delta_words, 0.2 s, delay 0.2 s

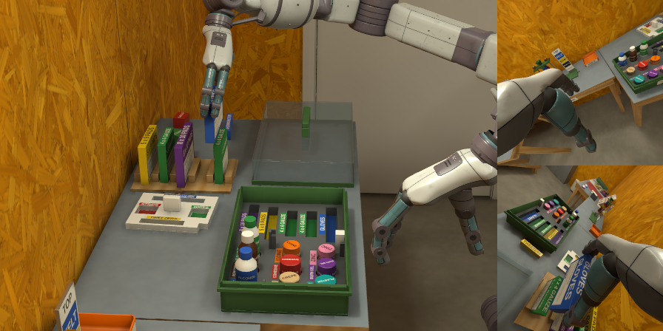R -96 687 1772, -17 98 2, -8 1 -100, 119, tips 21 -26 145, 30 139 148, 6 139 150. L 257 641 1019, 0 100 0, 100 0 5, 119, tips 21 14 152, 30 -130 154, 6 -130 154. Base. Camera 913, -1 44 90, 100 2 0

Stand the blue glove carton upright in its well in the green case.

R right 73 near 73 ccw 1t499501500i499496502m501495501 L right 0 B500500500
